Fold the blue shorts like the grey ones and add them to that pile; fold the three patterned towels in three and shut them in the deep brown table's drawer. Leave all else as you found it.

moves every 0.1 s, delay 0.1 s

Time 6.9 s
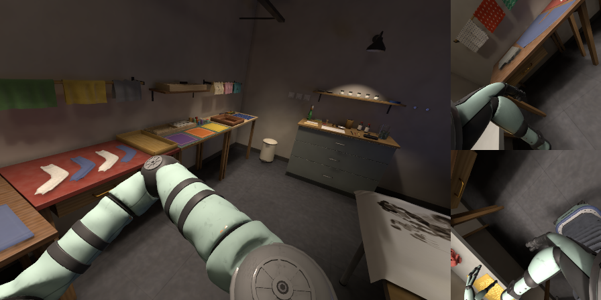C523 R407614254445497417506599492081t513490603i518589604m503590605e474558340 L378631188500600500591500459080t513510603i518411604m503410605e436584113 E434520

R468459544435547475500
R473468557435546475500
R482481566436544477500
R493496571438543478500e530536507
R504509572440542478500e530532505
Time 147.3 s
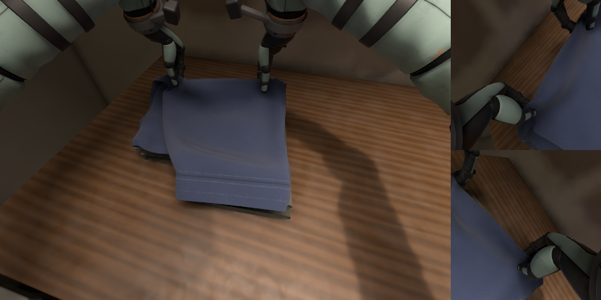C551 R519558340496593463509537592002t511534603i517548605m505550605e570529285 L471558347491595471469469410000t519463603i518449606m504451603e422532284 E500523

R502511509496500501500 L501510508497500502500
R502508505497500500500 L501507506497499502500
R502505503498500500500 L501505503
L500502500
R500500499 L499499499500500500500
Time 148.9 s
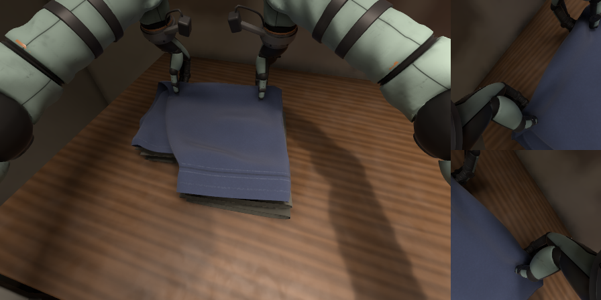C551 R519565346496590457509543590011t512528604i518551605m503551605e565533286 L471565352488593465471463412013t513474605i518448605m503448606e431534286 E500523

R500498499502500500500t501491500i501508499m500506500 L501498499502500499500t500505500i500494500m500495500
R500498500503500500500t500496500i500502500m500502500 L500498500503500499500t501500500i499497500m500497500
R501497503505500500500t499495500i500505500m500506500 L500497503505500499500t502503500i499495500m500494500
R501497507507499499500t499499500i499501501m500503500 L501497507507500498500t501501500i499498500m500497500
R502497509508500499500t499496500i500505500m500506500 L501497509507500497500t501505500i500495500m500494500
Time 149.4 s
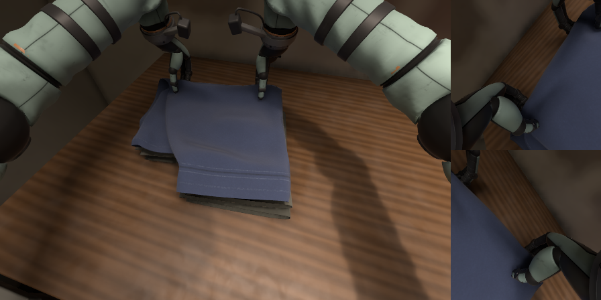C551 R520565348497593464509537593026t513520605i518559605m503558605e566534286 L471565354490595471470469410025t512480605i518442605m503442605e430535286 E500523

R502496510508500500500t500499500i500501500m500501500 L501496509507500498500t500502500i500498500m500498500
R502495508507500499500t500494500i500506500m500506500 L501496507507500498500t500506500i500494500m500494500
R501494504508500499500t500498500i500501500m500501500 L501494504507501497500t500502500i500498500m500498500
R500489500509500499500t500494500i500505500m500505500 L500488500509500497500t500505500i500495500m500495500
R500482497510500499500t500499500i500501500m500501500 L500482497510500497500t500502500i500499500m500499500
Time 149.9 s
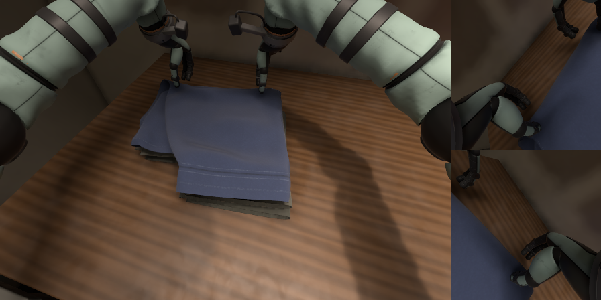C551 R520563353498597478509522597035t513516605i518563606m503563605e568534286 L472563359495599484469483407036t512485605i518436605m503436605e428536286 E500523

R500476496511500499500t500495500i500505500m500505500 L500477496510500496500t500504500i500496500m500496500
R500475495511500499500m500503500 L499475495510500496500
R500479494508500500500 L499479494507500497500
R499483492504500500500 L499483492504500498500
R499485488503500500500 L499485488503500499500
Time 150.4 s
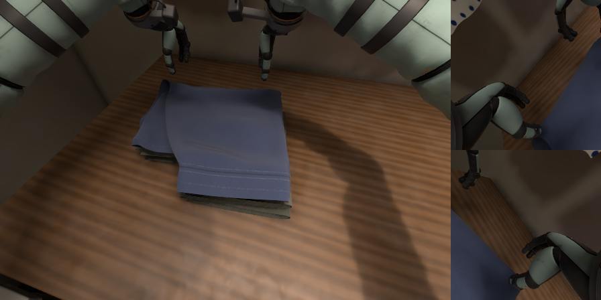C551 R520552352500600496510505599045t513511605i518568606m503568606e573530285 L472552358501600501469501405043t512489605i518433605m503432606e419535284 E500523

R498486484503500500500 L497486484503500499500
R497487479502500499500 L497488479503500499500
R497489476502500499500 L497489476502500499500
R497491476502500500500 L497491476501500499500
R498493478502500500500 L498493478501500499500
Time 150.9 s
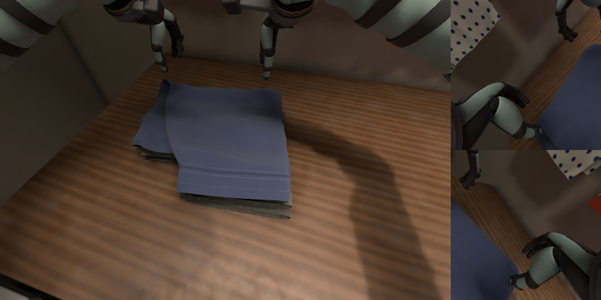C551 R519546342501600501510499600045t513510605i518568606m503568606e578526283 L471546348502600507469507405044t512489605i518432605m503432605e411533280 E500523

R498496482 L498496482501500500500
R499497487500500500500e501503500 L498498487
R499498492 L499498493
L500498497
hold
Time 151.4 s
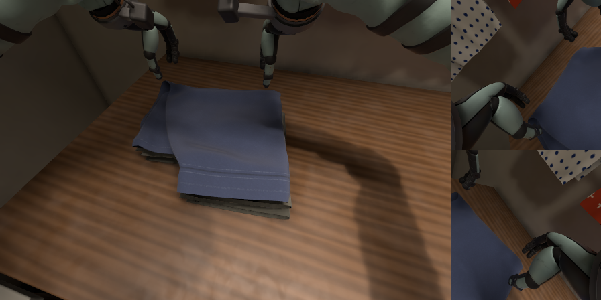C551 R518545335501600503510497599045t513510605i518568606m503568606e581525282 L470545342502600508469508405044t512489605i518432605m503432605e405533277 E500523

hold
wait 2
R501498499 L501498499
R502498500 L502497500
hold
L501498499
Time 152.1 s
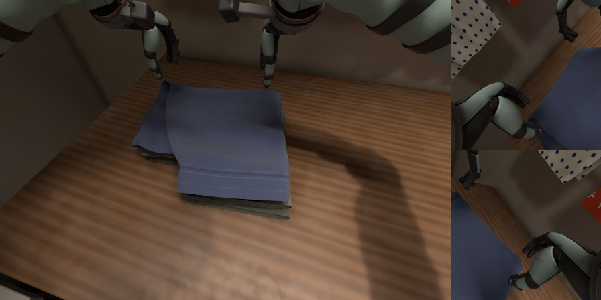C551 R518545336501600503510497600045t513510605i518568606m503568606e581525282 L470545342503600508469508405044t512489605i518432605m503432605e405532278 E500523

hold
hold
R502501500t500501500i500499500 L500501501m500501500
R504504503t500503500i500497500m500498500 L499505503499500500500t501498500i500502500m500503500
R506508505499500500500t500506500 L497509506498500500500t501493499i500504500
R507511507t501514498i500492499m500495499 L496511508498500501500t500497500i500502500
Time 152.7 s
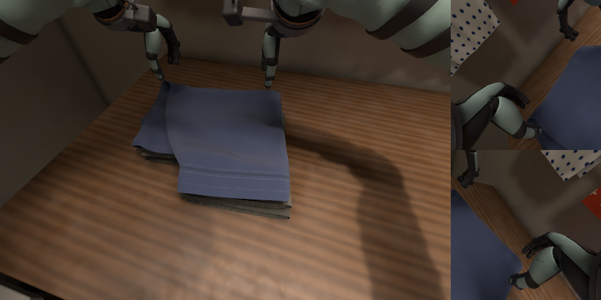C551 R519547337501600502510498600043t513512605i518567606m503567606e582527282 L470547343503600506469507405042t513488605i518433605m503434606e406533278 E500523

R507513507499500500500t500501500i500499500m500499500 L497512507498500501500t500495500i500503500m500502500
R506513505t501510498i500492499m500495499 L497513506497500501500t501486498i500510499m500506499
R505513504499500500500t499498500i500499500m500498500 L497513505497500501500t500500501i500501500m500501500
R504514503t500504500i500496500 L498513504498500501500t501490498i500507499m500505499
R502514501t501511497i499493498m500496499 L499514502499500501500t499505500i500499500m500501500
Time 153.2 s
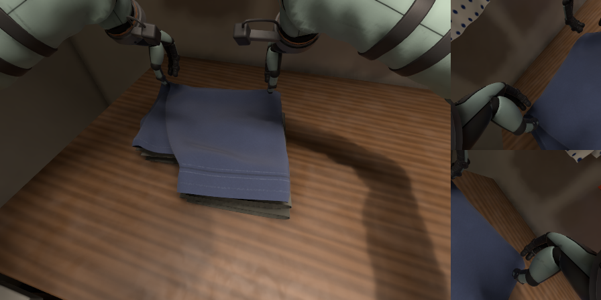C551 R523555341500600500510500600028t513521604i518560605m503562605e583532282 L468555347501600501469501405027t513479604i518440605m503438605e407537279 E500523

R501514500t500501500i500499500m500499500 L500515500t500503500
R501515499499500500500t499495501i500502501 L500514499499500500500i500498501
R500515499t499491502 L500514500
R500513499 L500514500
R500511499 L500512499
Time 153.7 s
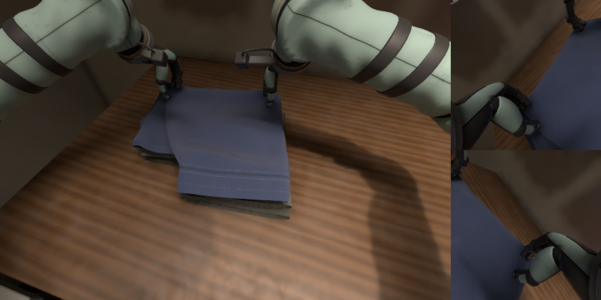C551 R523564341500600499510501600029t513519604i518560606m503561605e584537282 L468564348500600499469499405029t513482604i518439605m503439605e407541279 E500523

R500508499 L500508498
R500506499 L500505498
Rm500500501
Ri500500499
R500501499
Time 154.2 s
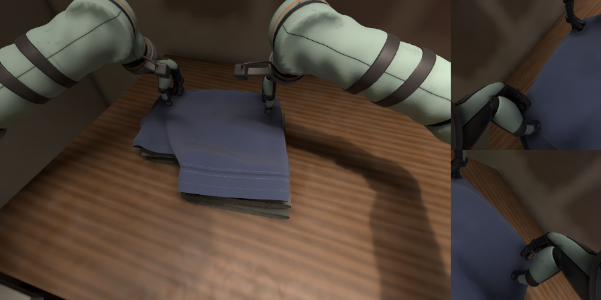C551 R523568342500600499510501600030t513518605i518561605m503561605e585540282 L468568348500600499469500405029t513482604i518439606m503439605e406544279 E500523

Rm500499500 Lt499501500
hold
R500497499 L500497499
R500492498 L500492499m501500501
R500486498 L500485499t500501501
R500479498 L500478498i500500499
R500476497501500500500 L500476497501500500500
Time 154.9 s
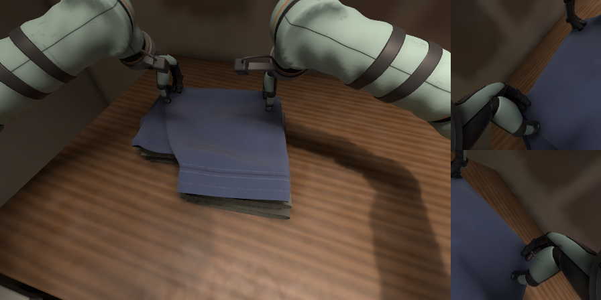C551 R523565341500600499510501600030t513518605i518561605m503560605e585538282 L468565348500600499469499405030t512482604i518439606m504439606e407542279 E500523

R500476496502500500500 L500477496502500500500t500499500i500499500
R499478494504500500500 L500478494504500499500i500500501m499500499
R498479490506500499500 L500479491506500498500
R498481488507500499500 L499481489506500498500
R498484487506500500500 L498483489506500498500
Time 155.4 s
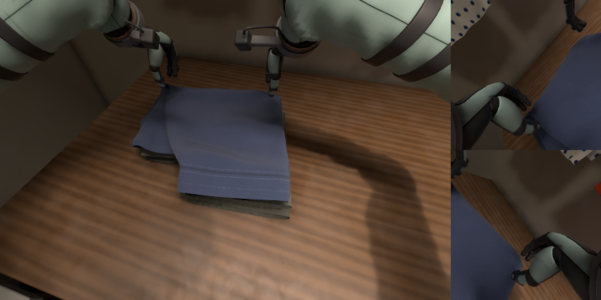C551 R522553339501600505510495599030t513518605i518561605m503560605e585531281 L467553346502600505469505405030t512482605i518439606m503439605e405537278 E500523

R498487489505500500500 L498487490505500498500
R498490491503500500500 L499491492503500498500
L499494495
R500497498
hold
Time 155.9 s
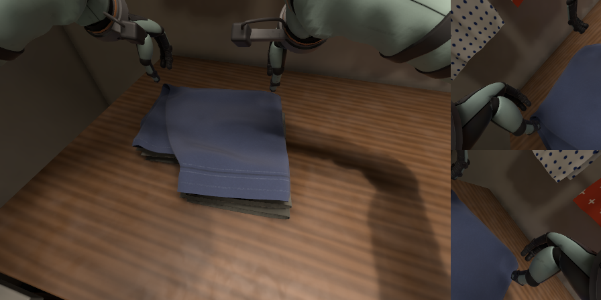C551 R522548335501599513510487599030t513518605i518561605m503560605e587528280 L467548342505599513469514406030t512482605i518440606m503439605e401536275 E500523

R501498498501500500500
hold
R500499499
hold
E496488
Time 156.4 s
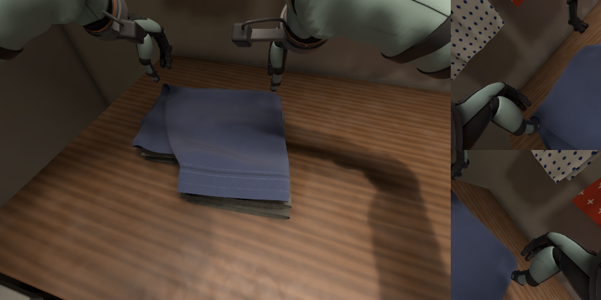C551 R522548335501599514510486599030t513518605i518561605m503560605e587528280 L467548342505599513469514406030t512482605i518440606m503439605e401536275 E500523

E488463
E478430
E468399
E462379
E460374
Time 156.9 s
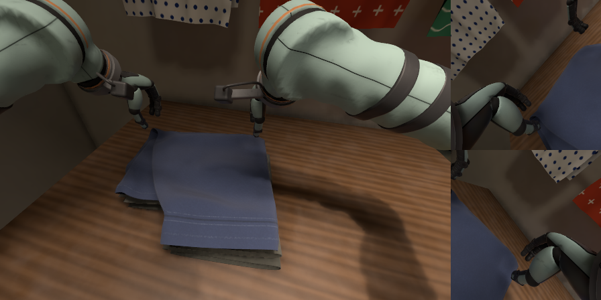C536 R514553333500599513503487599030t513518605i518561605m503560605e583533283 L459553337504599513475513404030t512482605i518440606m503439605e398541266 E495509

E463385
E471410
E483445
hold
hold
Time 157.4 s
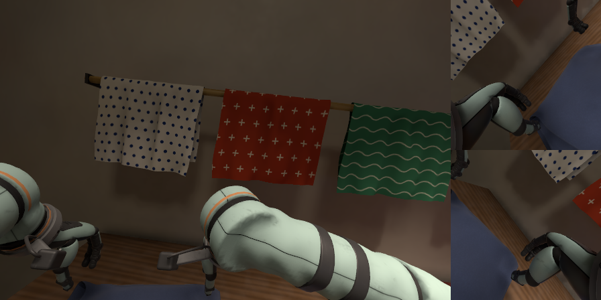C503 R498566333498599513487487598030t513518605i518561605m503560605e574546295 L443565328502599513491513401030t512482605i518440606m503439605e394553248 E485476

hold
hold
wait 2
R501497498 L501497499
R501490498e499493498 L501491498501500501500e503495500
R501480497501500500500e499480493 L501481497e504484496
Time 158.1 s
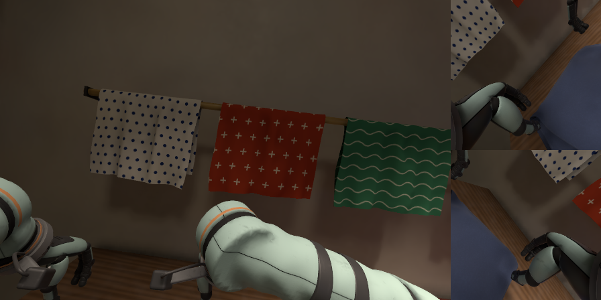C501 R498566333498599513486487598030t513518605i518561605m503560605e574547295 L443566328502599513492513401030t512482605i518440606m503439605e394554247 E485474

R501472495e500471489 L501472496501500500500e507476494
R501470495501500500500e499469488 L502469496501500500500e509473494
R501471498e498472489 L501471498e509474495
R500479500e497478491 L500478500e509479496
R500482501e497481492 L500482501e508481496
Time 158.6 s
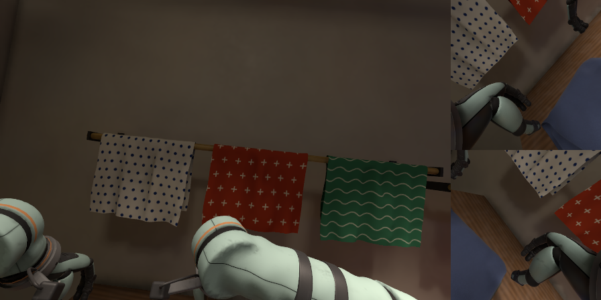C496 R494569343498599515486485598030t513518605i518561605m503560605e571548302 L439569337501599515493515401030t512482605i518440606m503439605e394558254 E485474

R500482501e497482492 L500482501e508481496
R500483500e496484492 L500484500500500500500e509483496
R500487500499500500500e496486492 L501487500e509485496
R501495500e497492494 L500494500499500500500e508491498
R500501501e496502499 L500501501
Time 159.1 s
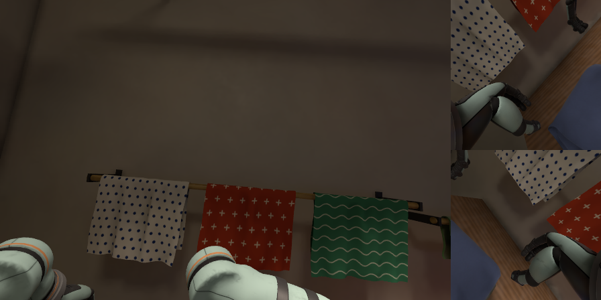C491 R490578355498599513485486598030t513518605i518561605m503560605e567555309 L436578349501599514493514401030t512482605i518440606m503439605e395565261 E485474

R500502501e497505501
hold
hold
hold
R501496498500500500500 L501496497 B502503497
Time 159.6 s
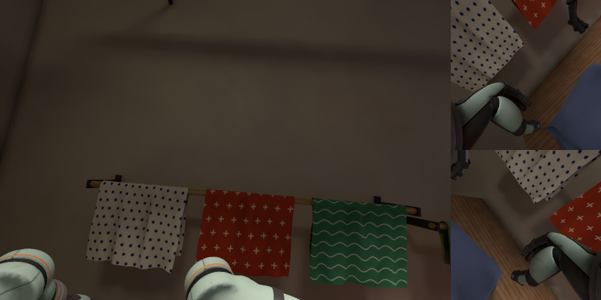C491 R490581356498599513485487598030t513518605i518561605m503560605e566556308 L435581350501599513493513401030t512482605i518440606m503439605e396565261 E485474

B510512485
R499499500 B520523470
B527530460
B529532458
B526529463
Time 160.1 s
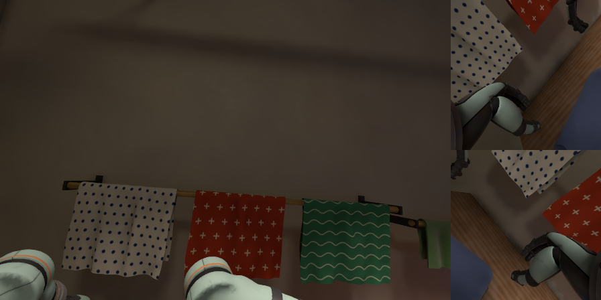C491 R490581357498599513485487598030t513518605i518561605m503560605e566556309 L435581351501599513493513401030t512482605i518440606m503439605e397566259 E485474

B517520475
hold
hold
hold
hold
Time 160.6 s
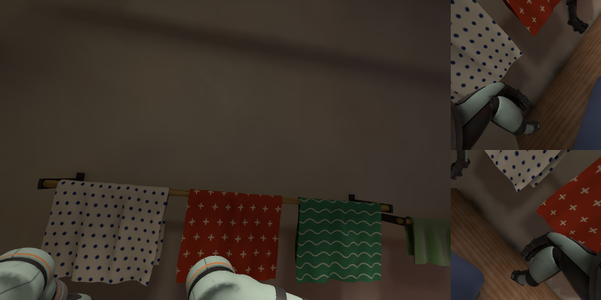C491 R490580356498599513485487598030t513518605i518561605m503560605e566556309 L435580350501599514493514401030t512482605i518440606m503439605e395565262 E485474

hold
hold
hold
hold
hold
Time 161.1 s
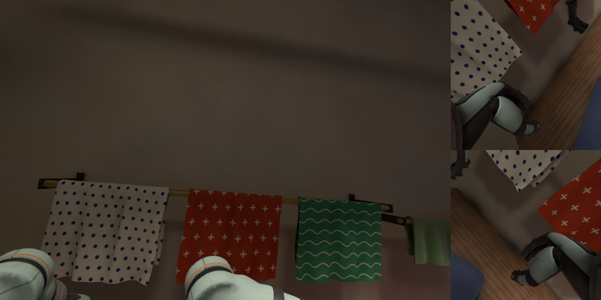C491 R490581356498599513485487598030t513518605i518561605m503560605e566556308 L435581350501599513493514401030t512482605i518440606m503439605e396565261 E485474

hold
R504502498500499497500 L494502498500500503500
R508505496500498493500i500501501m500501500 L486505495499499507500t500501499i500499499
R513507495501497489500 L478507492498498510500
R517509494501495485500t500499500 L473509490498498513500t500501500i500499500
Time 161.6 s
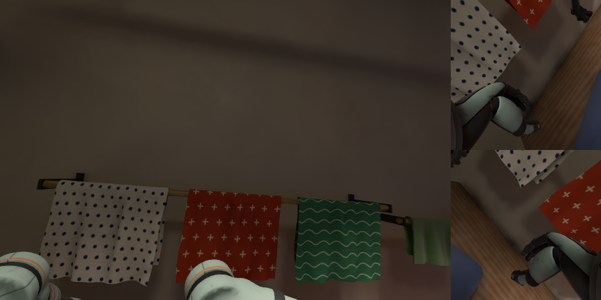C491 R493583355505599513482488598031t513518605i518561605m503561605e567556308 L431582349494599513493512401030t512482604i518440605m503439605e395565261 E485474

R517509494500495484500 L471510490498497516500m500499500
R516508495500495483500m500501500 L471509490497497516500i500499500
R516505497501495483500 L471506490497498516500
R515503498501495484500t500499500i500501500 L473503490497498516500t500501500m500499500
R515501499502495484500 L474501490498498516500
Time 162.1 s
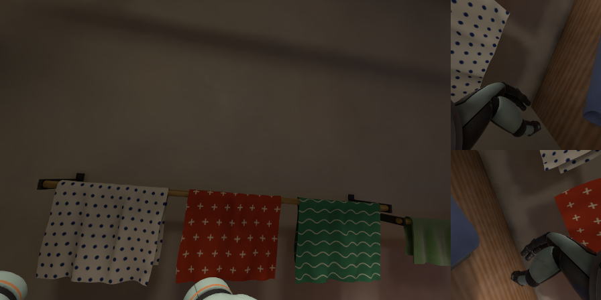C491 R503588354534593517469494595032t513517605i518562606m503562605e569555308 L413588344465593507495506400032t512483605i518438605m503438605e390565256 E485474

R515499500503495484500m500501500 L475501490497498516500i500499500
R515499500503495484500 L475501490497498515500
R514499500503494484500t500499500 L476500490497499515500m500499500
R512500500503494483500 L477500490497499516500
R511500500503495484500t500499500i500501500m500501500 L478500491497499516500t500501500i500499500
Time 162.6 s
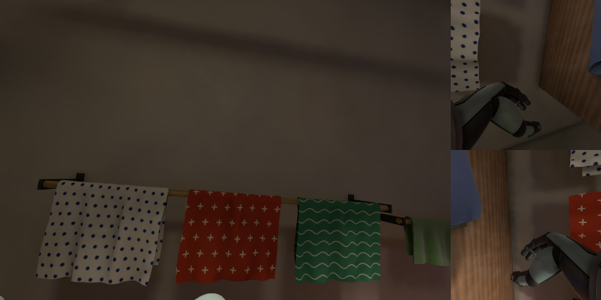C491 R511588355558577527458500591034t512516605i518563606m503563605e569554308 L398589339439579502497500400034t512484605i518437605m503437605e387564252 E485474

R510498501504495484500 L479499492497499516500
R509496501505495484500t500499500 L480497492497499516500m500499500
R508495502505495484500 L481495492497500516500
R507493503505495485500t500499500i500501500m500501500 L481493492497500516500t501501500i500499500
R505492503505496485500 L482492493497500517500
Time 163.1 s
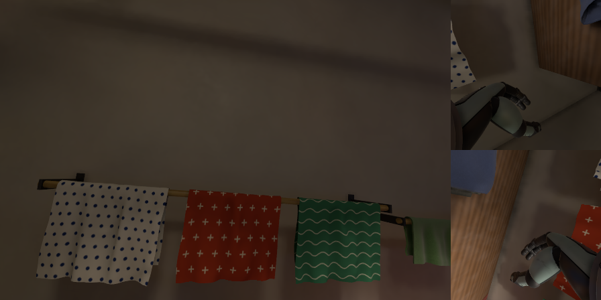C491 R517586357575553539450507586036t512515605i518563606m503564605e569554308 L385587335418557497499493400035t512484605i518436605m503436605e384564249 E485474

R504491502505496484500t500499500 L484492494497500517500t500501500
R502491502505495484500 L485492495496500516500t500501500
R500491502506495484500t500499500i500501500m500501500 L486491496496500516500t500501500i500499500m500499500
R498490502506496485500 L487490497496501517500t500501500e500497500
R498489501506496485500t500499500 L487489497496502517500t500501500
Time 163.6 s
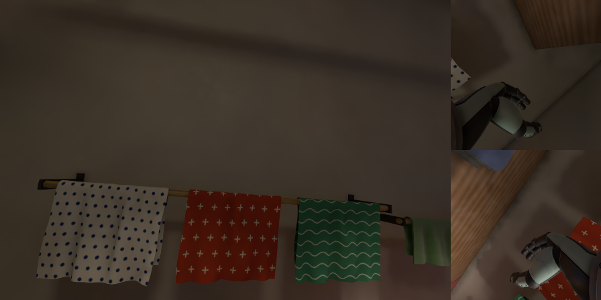C491 R518581359583525550446514583038t512514605i518565606m503565606e566553308 L376583332404529495502487401037t513486605i518435605m503436605e383564247 E485474

R498489501507496485500 L489488498497502516500t500501500
R497489501507496484500t500499500i500501500m500501500 L492489499497501516500t500501500i500499500m500499500
R496489500506497484500 L495489500496501517500t500501500
R495490499506497485500t500499500 L497489501496502517500t500501500
R493490499506497485500 L498488503496503516500t500501500
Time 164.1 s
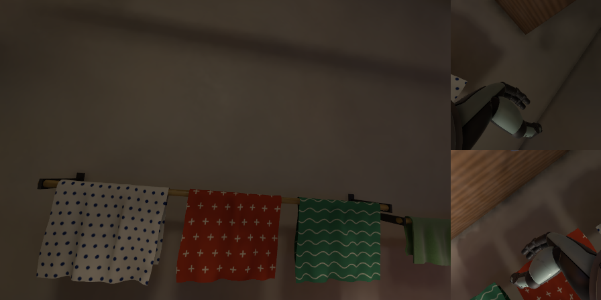C491 R516574360582493557446521581040t512513605i518566606m503566606e563553309 L370576332400497497504480402040t513487605i518434605m503434605e382563246 E485474

R490489498506498485500t500499500i500501500m500501500e487495499 L498488504496503516500t500501500i500499500m500499500
R489489497506498485500 L498489505496503517500t500501500
R488490497506498484500t501498500 L499489505495503517500t500501500
R487492497506498484500 L500490506495503516500t500501500
R486492497505498485500i500501500m500501500 L501491507496504516500t500501500i500499500m501499500
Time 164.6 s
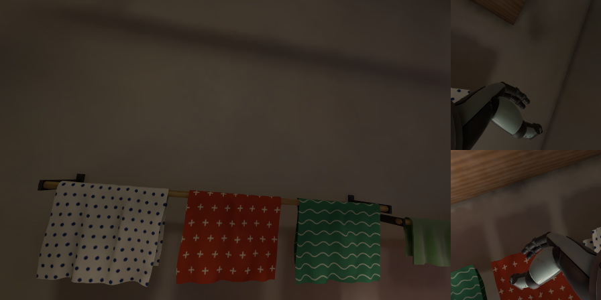C491 R510569361574466558449527582042t512512605i518566606m503567606e557552309 L369571335405468503505474404041t513488605i518434605m503434605e383562247 E485474

R485492496505498485500t500499500 L504491508496504516500t500501500
R483492495505498485500i500501500 L506491509495504516500t500501500i500499500m500499500e505496507
R482493495505499485500 L508493510495505516500m500499500e506495508
R482495495505499484500t500499500i500501500m500501500 L510494511495505516500t500501500i500499500
R480497495504499484500 L510496511495505516500m500499500
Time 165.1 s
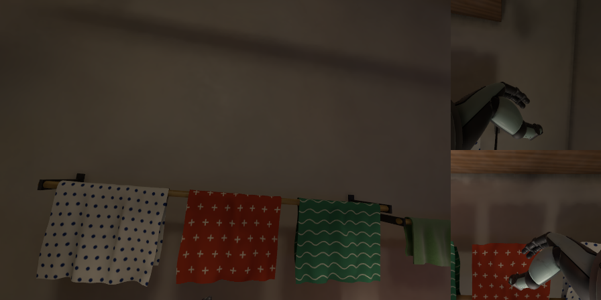C491 R498565359556438555456534583044t513511605i518567606m503568606e548550308 L372566342422440515507467406044t512489605i518433605m503432605e384560248 E485474

R479499495503499485500t500499500i500502500e477497495 L510499512495505516500t500501500i500499500m500499500
R478500495503500485500e477498494 L512500513495505516500t500501500
R477500495502500485500t500499500m500501500e476499493 L513500513495506516500t500501500i500499500m500499500
R476500495502500485500e476497491 L514498513495506515500t500501500
R475500495502499484500t500499500 L515499513494506515500t500501500i500499500m500499500
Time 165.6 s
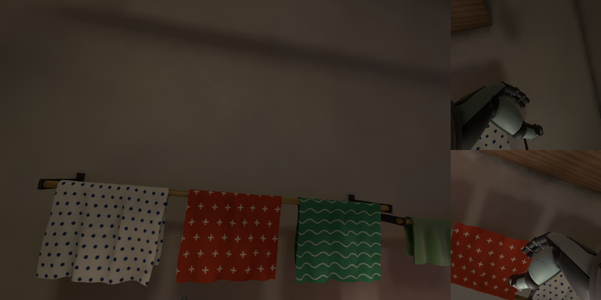C491 R485564357535421551467540585046t513510605i518569606m503569606e537549304 L378566350445421529509460409046t512490605i518432605m504431605e387560252 E485474

R474501496501499484500 L516501513494506516500
R473503496501499485500t500499500i500501500m500501500 L516502513495507515500t500501500i500499500m500499500
R472506496500499485500 L517505513495507515500
R472507497500500485500t500499500 L517507513494507515500t500501500i500499500m500499500
R474508498500500486500 L516508512494506513500
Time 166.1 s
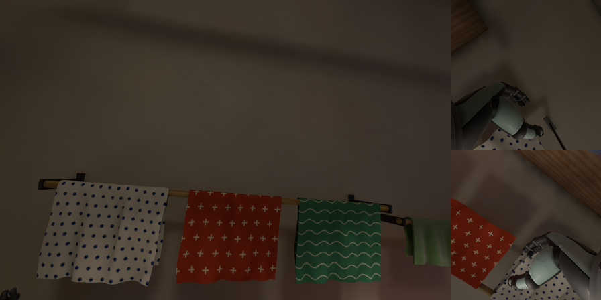C491 R468567355509413549479547586048t513509605i518570606m503570605e524549300 L388568358474413542511454412048t512491605i518431605m504430605e391560256 E485474

R477508497499499488500 L515508510495505511500e511501511
R482506498499499491500e489511495 L512506507497504509500
R489503498500500494500e494511498 L509502504498503506500
R496502499500500497500 L505501502
hold
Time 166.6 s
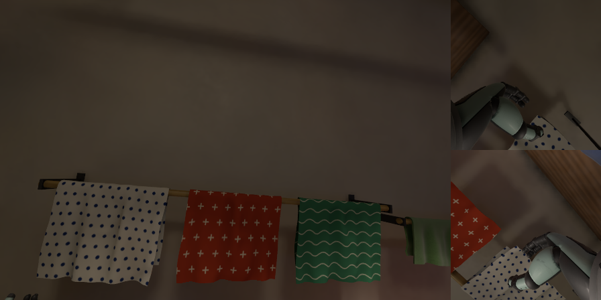C491 R457571355494413549488550586049t513509605i518570606m503570605e517554296 L394572363493413549512450414049t512491605i518430605m503430605e394560259 E485474

R501498498
hold
hold
hold
R503499500
hold
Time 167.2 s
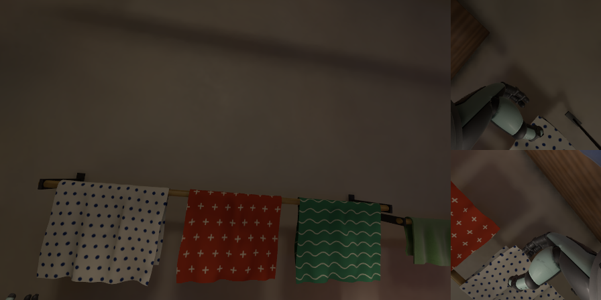C491 R456571355493413549488550586049t513509605i518570606m503570605e516554296 L394572363492413549512450414049t512491605i518430605m503430605e394560260 E485474

R503499499
hold
hold
hold
E507509
E529533
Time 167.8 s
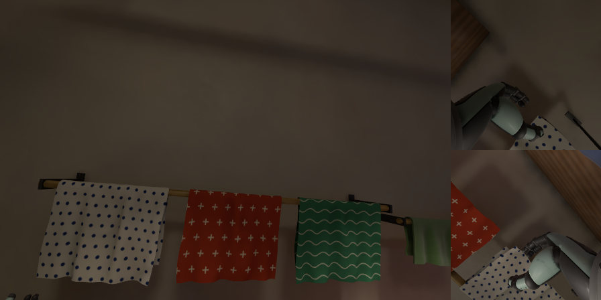C491 R457571355493413549488550586049t513509605i518570606m503570605e517554296 L394572364492413549512450414049t512491605i518430605m503430605e394560260 E485474

E557565
E581591
E588599
E576585
E548555
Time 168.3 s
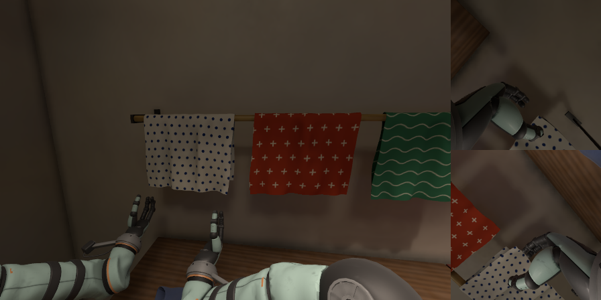C511 R493564360507413549512550586049t513509605i518570606m503570605e534546287 L436564386507413550487450414049t512491605i518430605m503430605e407552286 E502494

hold
hold
hold
hold
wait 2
R502498506e500509501 L503497498
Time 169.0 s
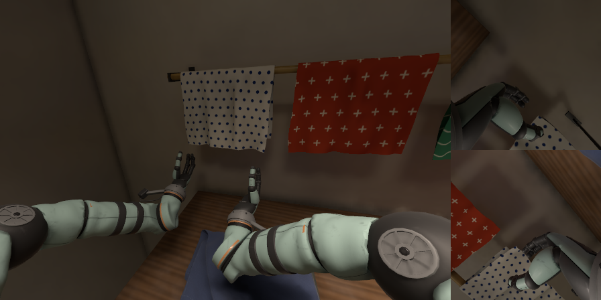C522 R515559359515413547526550583049t513509605i518570606m503570605e543542281 L462560394514413548474450417049t512491605i518430605m503430605e417548301 E511505

R504498514t500501500m500499500e501514501 L505497498i500501500
R507498521e500519502 L507496500m500501500
R509497527i500499500e497523501 L509495501m500500501
R509497527t500505500i500497500m500498500e492523500 L509493501t501495500i500504500m500502500
R508496524t500501500i500499500m500499500e489522498 L508491502t500498500i500501500
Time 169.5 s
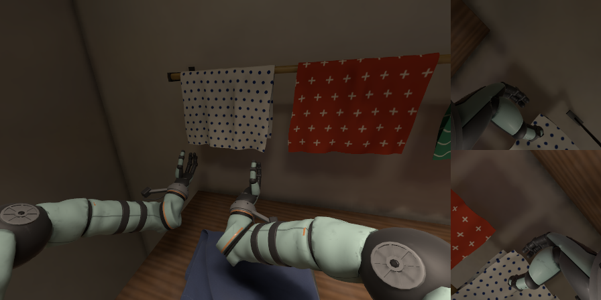C522 R517559369516413547526549583048t513509605i518570606m503569605e543549281 L465559395515413548474450417048t512491605i518431605m503430605e419548301 E511505

R507495521t500505499i500497499m500497499 L508489502t501492499i500505500m500503499
R507493518t500501500m500498500 L508487503t500499500i500501500
R506488513500499499500t500506499i500496499m500498499 L507484504502500500500t500495499i500504500m500502500
R504484508501499499500t500499500i500500501m500499500 L505483504t500502500i500499500
R503489503501500500500 L503488502501500500500
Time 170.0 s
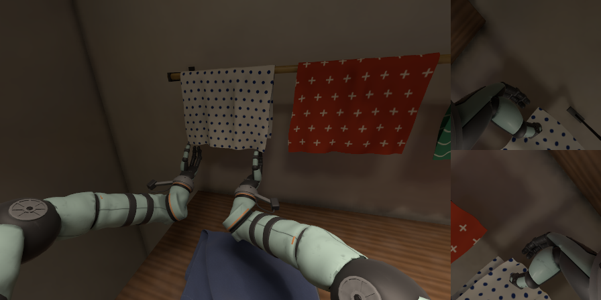C522 R520556381515413546526549583040t513514604i518566605m503566605e536559280 L468554397514413547474451417040t513486604i518435605m504433605e423546302 E511505

Ri500501500e496515497
R502498496m500501500
Re504509500
hold
R503497496t500501500i500499500e499509499 L501497498t500499500i500501500
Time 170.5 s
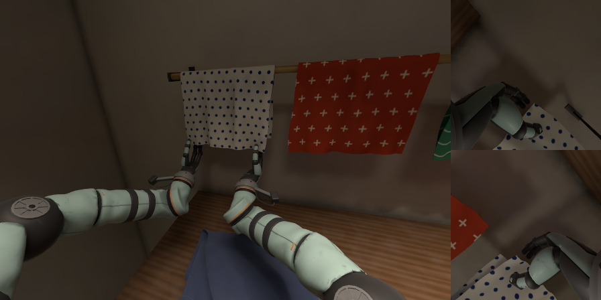C522 R520554383515412546526548584041t513513604i518566605m503566605e535564279 L469551398514412546474452416041t513488604i518434605m504434605e423546302 E511505

R503493498501500499500m500499500e492508496 L501492500501500500500m500501500
R504490498e486505495 L502489501
R502491496e489503496 L502492500501500500500
Re496502498
hold
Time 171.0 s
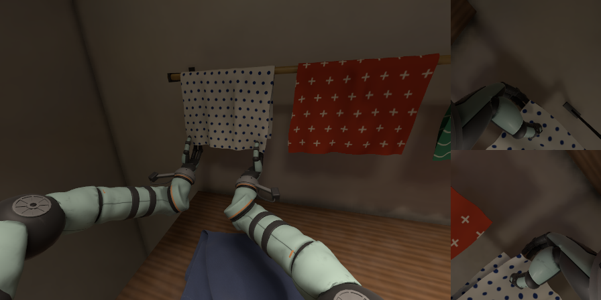C522 R521551384514412545527547584040t513513604i518565605m503566605e531566278 L470549399514412545474453416040t513487604i518434605m504434605e424545302 E511505

hold
hold
hold
Rt500501500i500499500e501501501 Lt500496500i500502500m500501500
Rt501511499i500493500m500497500e504500502 Lt501484497i499510499m500505499
